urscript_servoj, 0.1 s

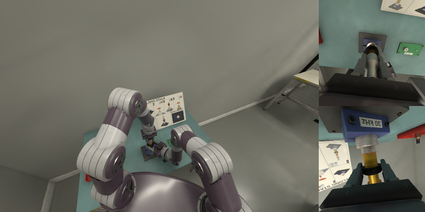R joints -34 52 54 82 -31 -82 -4, 369 155 120, 40 88 -25, -91 41 0, 51. L joints -7 14 38 108 0 19 -143, 368 151 186, 0 0 -100, 49 -87 0, 34. Torso joints 787. Base. Camera 21 17 886, 70 13 -70, 19 -98 0
servoj([-0.5859, 0.9095, 0.9455, 1.4277, -0.5488, -1.4357, -0.0777]) # right
rq_move(117) # right
servoj([-0.1238, 0.2470, 0.6673, 1.8859, -0.0017, 0.3380, -2.4997]) # left
rq_move(164) # left
set_torso([0.787])
set_base([0.000, 0.000, 0.0000])

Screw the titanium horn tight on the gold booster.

servoj([-0.5856, 0.9111, 0.9433, 1.4251, -0.5495, -1.4343, -0.0750]) # right
rq_move(144) # right
servoj([-0.1247, 0.2501, 0.6677, 1.8836, 0.0007, 0.3377, -2.5008]) # left
rq_move(134) # left
set_base([0.000, 0.000, -0.0004])
